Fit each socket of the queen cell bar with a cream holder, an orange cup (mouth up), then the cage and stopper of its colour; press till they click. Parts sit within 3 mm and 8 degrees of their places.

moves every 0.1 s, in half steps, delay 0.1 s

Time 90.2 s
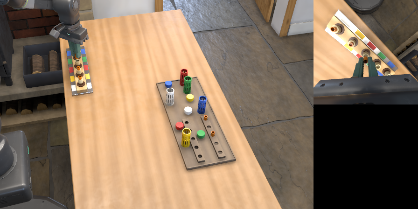C545 R420738559500600500411500545011e382621496

R498518499
R498514499
R499512497
R501510498
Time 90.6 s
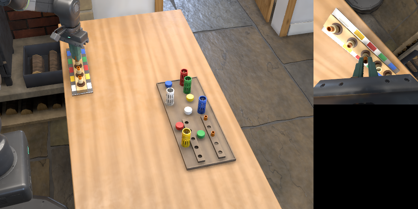C545 R420741559500600500411500545011e383623498

R501512498
R501514498
R501512498
hold
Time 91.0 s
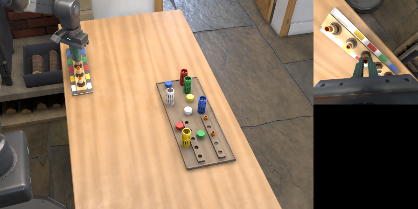C545 R420743559500600500411500545011e383623499

hold
R501504498500500500514
R501500498
hold
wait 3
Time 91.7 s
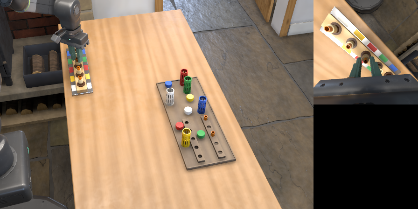C545 R420743559500600500411500545025e383624500

hold
hold
R501478496
R509460492
R534456479
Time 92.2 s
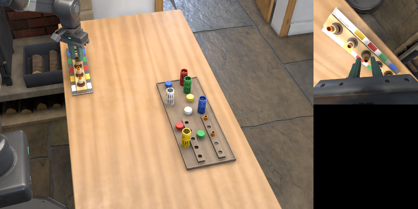C545 R420740559500600500411500545025e383623499

R561462465
R582470452
R592480447
R594486445
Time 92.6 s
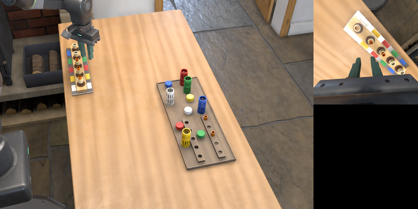C545 R435733550500600500411500545025e387620492

R594488445
R594492445
R594494445
R596496446
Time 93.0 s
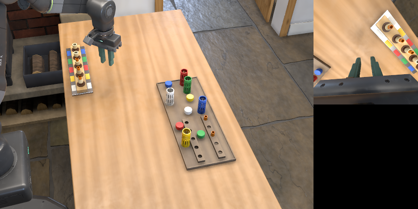C545 R456731538500600500411500545025e396621488

R596496446
R595496444
R594498445
R594498445
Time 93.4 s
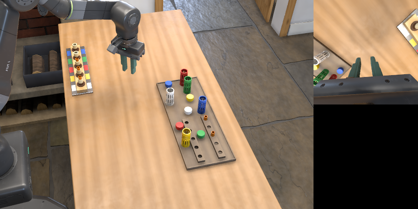C545 R477730526500600500411500545025e408624485

R594500445
R592500445
R594502445
R594504445
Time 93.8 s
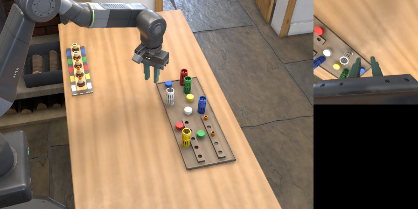C545 R498731514500600500411500545025e420630482

R594506445
R594508445
R592510447
R592516447
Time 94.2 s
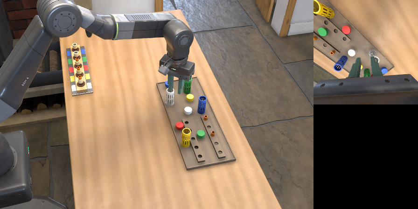C545 R519733502500600500411500545025e434639479

R591520449
R584528453
R572534457
R549538471
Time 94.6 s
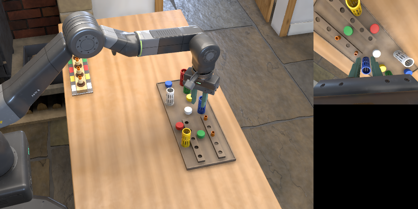C545 R538738491499600500411499545025e449654476

R526536485
R508522494
hold
R498498499
